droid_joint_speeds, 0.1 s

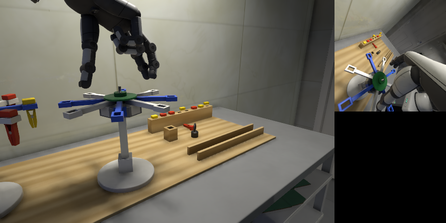R joints -46 44 49 -90 146 45, 556 352 273, -21 -11 -97, 38 -93 2, 136, tips 21 -15 175, 34 148 177, 9 149 178, -14 57 94, -31 55 84. Torso joints 461. Base. Camera 64 407 329, 91 -31 -29, -33 -94 -2

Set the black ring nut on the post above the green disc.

[0.02, 0.04, -0.35, -0.60, 0.62, -0.72, 0.14, -0.001, 0.060, 0.002, -0.001, -0.038, 0.004, 0.000, -0.054, 0.000, 0.000, 0.000, 0.000, 0.000, 0.000, 0.000, 0.000, 0.000, 0.000, 0.00]
